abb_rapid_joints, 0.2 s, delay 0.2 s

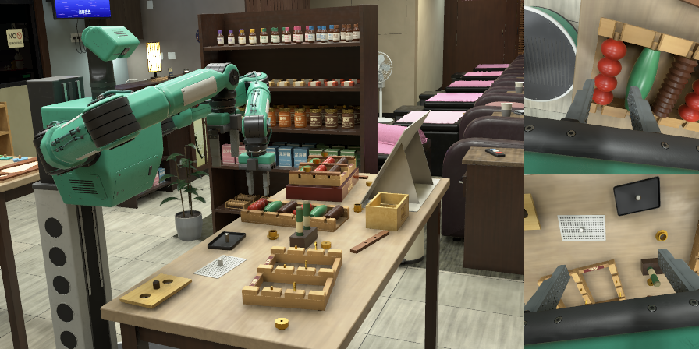R joints 109 35 -86 111 -70 98 -102, 490 -109 271, 0 0 -100, 0 100 0, 110. L joints 108 53 -113 129 92 -77 -20, 446 221 86, 1 0 -100, 100 -5 1, 42. Torso joints 570. Base. Camera 1143 -1535 608, -35 90 -24, 94 35 -5
T_ROB_R: MoveAbsJ [109.3,34.9,-86.2,110.8,-69.9,98.0,-102.2], vmax, fine, tool0;
T_ROB_R: g_MoveTo 110.0;
T_ROB_L: MoveAbsJ [107.9,53.0,-113.2,128.6,92.2,-76.5,-19.6], vmax, fine, tool0;
T_ROB_L: g_MoveTo 41.9;
Set_torso [569.8];
Set_base [0.0,0.0,0.0];

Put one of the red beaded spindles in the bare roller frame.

T_ROB_L: MoveAbsJ [106.9,52.8,-113.5,128.7,91.1,-75.9,-22.0], vmax, fine, tool0;
T_ROB_L: g_MoveTo 42.2;
